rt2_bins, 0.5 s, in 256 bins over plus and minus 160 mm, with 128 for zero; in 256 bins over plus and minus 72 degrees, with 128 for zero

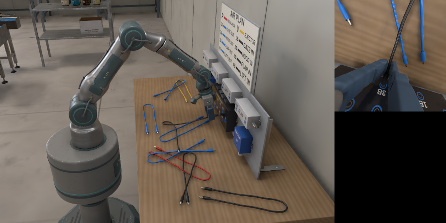R 641 113 851, 24 -2 -97, -10 99 -5, 8. Base. Camera 415 -1222 1663, 0 87 -50, 100 -1 -1

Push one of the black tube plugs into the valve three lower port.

0 134 128 129 128 128 128 255 128 128 128
